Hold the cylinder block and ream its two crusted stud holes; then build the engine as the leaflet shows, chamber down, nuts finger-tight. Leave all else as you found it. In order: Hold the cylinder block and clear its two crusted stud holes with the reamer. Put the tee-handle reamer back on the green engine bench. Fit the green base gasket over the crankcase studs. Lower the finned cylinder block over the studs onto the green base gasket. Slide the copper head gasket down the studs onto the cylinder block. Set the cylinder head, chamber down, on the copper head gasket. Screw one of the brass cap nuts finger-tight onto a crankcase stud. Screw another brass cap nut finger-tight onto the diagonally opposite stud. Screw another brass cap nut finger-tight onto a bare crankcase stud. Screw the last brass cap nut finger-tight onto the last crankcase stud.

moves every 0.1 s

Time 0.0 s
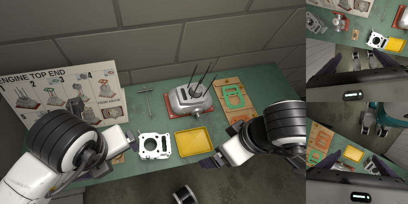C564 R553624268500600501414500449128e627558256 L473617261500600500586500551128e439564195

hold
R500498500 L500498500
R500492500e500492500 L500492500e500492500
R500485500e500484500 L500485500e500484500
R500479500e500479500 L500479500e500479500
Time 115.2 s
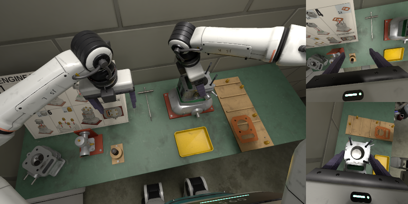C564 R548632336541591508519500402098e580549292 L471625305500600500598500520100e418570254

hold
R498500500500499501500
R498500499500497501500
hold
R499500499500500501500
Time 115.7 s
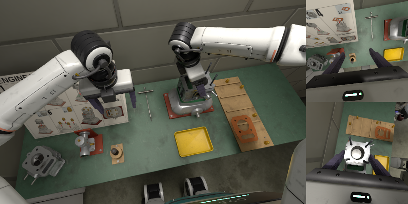C564 R548632336541591509521500402098e581549291 L471625305500600500598500520100e418570254

R498500500500503501500
hold
R498500499500500501500
R499500500500497501500
hold
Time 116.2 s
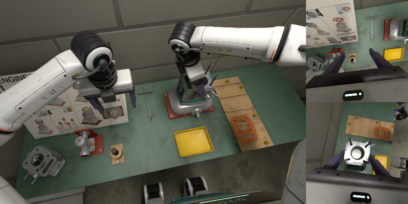C564 R548632336541591508520500402098e581549292 L471625305500600500598500520100e418570254

R498499500500499501500
R499499500501502501500
R499499500501503501500
R499500500500501501500
R500500500500497501500
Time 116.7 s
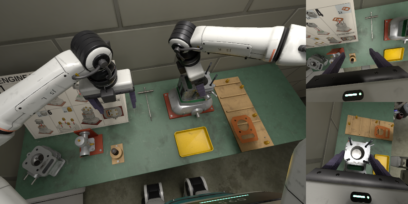C564 R548632336541591508519500402098e581549292 L471625305500600500598500520100e418570254

hold
R500500499
R499499499500502501500
R500500499500503501500
hold
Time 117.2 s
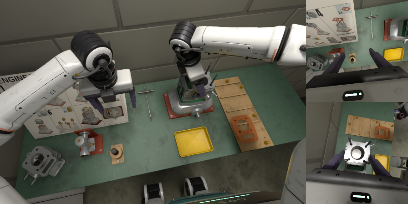C564 R548632336540591508519501402098e581549292 L471625305500600500598500520100e418570254

R499500498500499501500
R498500499500497501500
hold
R498499499500501501500
R498499500500503501500
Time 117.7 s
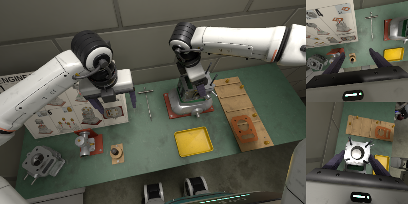C564 R548632336541591509520501402098e581549291 L472625305500600500598500520100e418570254

R498500500
R498500501500499501500
R498500501500497501500
R499499501
R499499501501500501500
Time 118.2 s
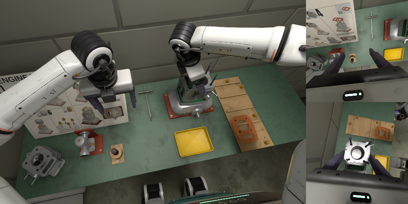C564 R548632336541591508521500402098e581549292 L471625305500600500598500520100e418570254

R499499501501502501500
R500500501501503501500
R500500500501500501500
R501499500501497501500
R501500499501497501500
